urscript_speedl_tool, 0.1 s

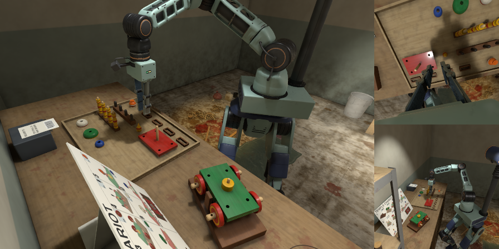R -147 396 686, -1 100 0, -67 -1 74, 28. Base. Camera 535, 3 56 83, 100 -4 0

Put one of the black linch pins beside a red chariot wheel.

speedl(in_tool([0.000, 0.000, 0.000, 0.00, 0.00, 0.00]), a=5)
rq_move(204)
set_base([-0.126, -0.145, 0.00])
